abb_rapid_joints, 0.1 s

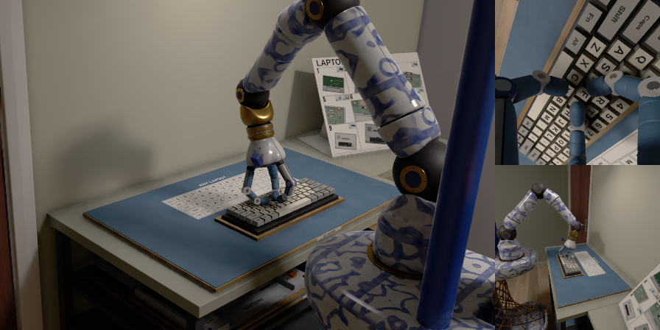R joints -4 35 -14 106 6 59 -14, 429 -57 47, -34 0 -94, 94 2 -34, 23, tips 0 -19 132, 17 10 132, -17 10 132. Torso joints 542. Base. Camera -382 976 635, 61 -71 -36, -74 -67 6
MoveAbsJ [-4.1,35.4,-14.5,105.5,6.0,59.5,-14.2], vmax, fine, tool0;
g_MoveTo 22.7;
Set_thumb [0.0,-19.3,132.2];
Set_index [16.6,9.5,132.1];
Set_middle [-16.9,9.8,132.0];
Set_torso [542.5];
Set_base [0.0,0.0,0.0];

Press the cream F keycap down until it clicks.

MoveAbsJ [-4.0,30.7,-14.3,111.7,6.8,51.0,-15.1], vmax, fine, tool0;
g_MoveTo 18.6;
Set_thumb [0.0,-15.3,132.7];
Set_index [14.1,8.5,133.1];
Set_middle [-14.9,8.7,133.0];
Set_base [0.0,-0.1,0.0];
